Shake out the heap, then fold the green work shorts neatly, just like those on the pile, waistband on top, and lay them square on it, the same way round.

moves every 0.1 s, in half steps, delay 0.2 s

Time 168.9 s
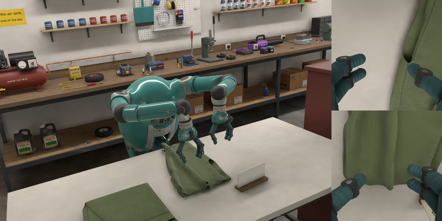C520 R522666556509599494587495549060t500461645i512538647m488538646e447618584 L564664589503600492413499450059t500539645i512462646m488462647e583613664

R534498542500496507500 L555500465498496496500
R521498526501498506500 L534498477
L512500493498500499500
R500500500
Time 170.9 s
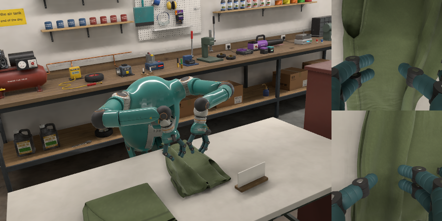C520 R501678579519598507588480544021t500483644i512520646m488521645e417623582 L528678591483598489412480456031t500524645i512475646m488476646e579624660

R496522502t500503499i500497499 L493522500i500504500m500504500
R499522502t500510497i500493497m500493498 L497522501i500504500m500504500
R500524500t500501500i500499500m500499500 L500522500t500497499i500502500m500502500
R500524500t500504499i500495499m500496499 L500522500t500490497i500506498m500506498
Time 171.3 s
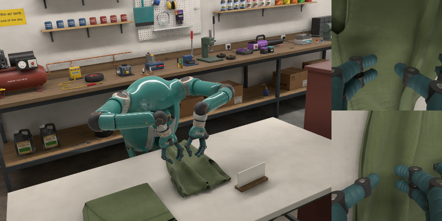C520 R500683579522597510587476542016t500484644i512517646m488518646e414626582 L525683592479597489412476458022t500519645i512480646m488480646e580626660

R500524500t500495502i500502501m500501501 L498522499t500500501i500502500m500501500
R500524500i500502501m500502501 L498522499t500498500i500502500m500503500
R500524500i500502501m500501501 L500522500t500504501i500500501m500499501
R501524498 L500520500t500503501i500500501
